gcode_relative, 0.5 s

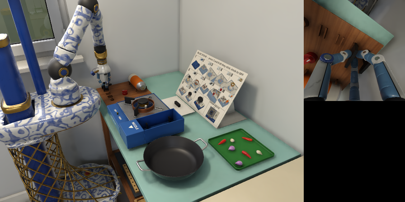R 313 253 54, 0 0 -100, -4 100 0, 11, tips 0 -16 147, 10 6 147, -11 7 147. Base. Camera 54 -1198 738, 32 81 -50, 92 -39 -5

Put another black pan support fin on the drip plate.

G91 G1 X0.0 Y0.1 Z0.4 A0.0 B0.0 C0.0 S0.0
M100 (thumb) 0.0 14.1 -6.7
M100 (index) -13.4 -8.0 -9.2
M100 (middle) 15.9 -9.6 -9.5
